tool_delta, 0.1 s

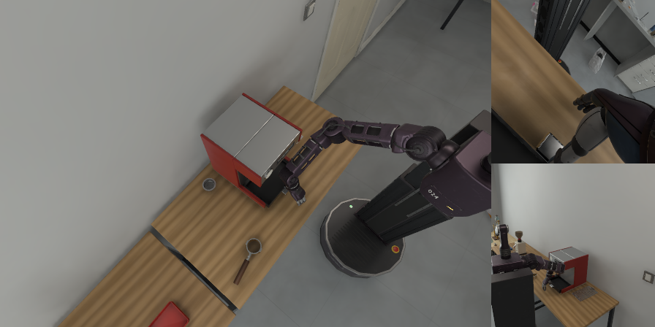R 164 1264 432, -22 96 17, 78 28 -56, 81, tips 13 -13 102, 18 89 104, 3 88 106, -10 89 103, -23 86 86. Base. Camera 2134, -5 90 43, 100 6 0

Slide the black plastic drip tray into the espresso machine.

R500500500t499498499i500501500m500501500r500501500l500501500 B500500500
